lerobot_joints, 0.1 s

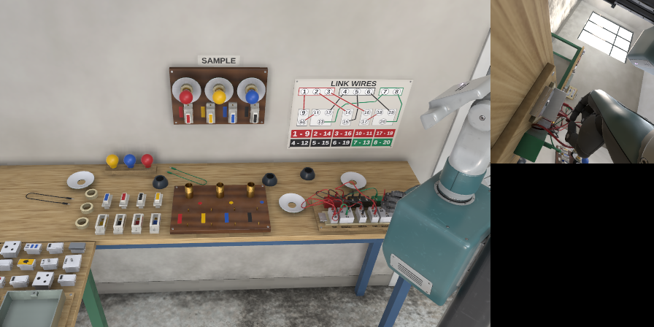R joints 49 97 -109 112 20 53 -57, 329 -273 929, 89 40 -24, -40 91 2, 0, tips 17 38 107, 19 52 109, 7 45 62, -10 44 55, -22 42 50. Torso joints 750. Base. Camera -173 772 1916, 59 -51 -63, -63 -77 3
{"j1.pos": 49.1, "j2.pos": 96.7, "j3.pos": -108.6, "j4.pos": 111.5, "j5.pos": 20.2, "j6.pos": 52.5, "j7.pos": -56.9, "grip.pos": 0, "thumb_x.pos": 17.0, "thumb_y.pos": 37.8, "thumb_z.pos": 106.6, "index_x.pos": 18.9, "index_y.pos": 52.4, "index_z.pos": 108.9, "middle_x.pos": 6.9, "middle_y.pos": 45.2, "middle_z.pos": 61.7, "ring_x.pos": -10.2, "ring_y.pos": 43.6, "ring_z.pos": 55.1, "little_x.pos": -22.0, "little_y.pos": 42.4, "little_z.pos": 50.4, "t1.pos": 750.1, "forward.pos": 0.0, "left.pos": 0.0, "turn_left.pos": 0.0}

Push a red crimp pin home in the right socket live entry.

{"j1.pos": 48.5, "j2.pos": 94.6, "j3.pos": -110.6, "j4.pos": 109.2, "j5.pos": 23.2, "j6.pos": 56.0, "j7.pos": -62.5, "grip.pos": 0, "thumb_x.pos": 19.0, "thumb_y.pos": 52.0, "thumb_z.pos": 98.4, "index_x.pos": 22.2, "index_y.pos": 38.4, "index_z.pos": 98.6, "middle_x.pos": 6.8, "middle_y.pos": 45.1, "middle_z.pos": 62.2, "ring_x.pos": -10.5, "ring_y.pos": 43.5, "ring_z.pos": 55.1, "little_x.pos": -21.4, "little_y.pos": 42.4, "little_z.pos": 50.3, "t1.pos": 750.1, "forward.pos": 0.2, "left.pos": 0.1, "turn_left.pos": 0.0}
